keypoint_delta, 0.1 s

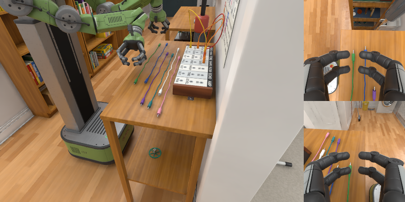R -107 333 693, -13 53 -84, -99 -1 15, 16, tips 19 -16 130, 18 16 131, -18 15 131, -18 -16 131. L 35 332 1129, 11 91 41, 96 1 -27, 17, tips 18 16 130, 18 -17 130, -18 -16 131, -18 16 130. Base. Camera 1183, -3 61 79, 100 4 0

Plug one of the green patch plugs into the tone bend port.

R499500500495499501504499500t500500500i500500500m500500500r500500500 L499499501496501500505501498t500500500i500500500m500500500r500499500 B520500500
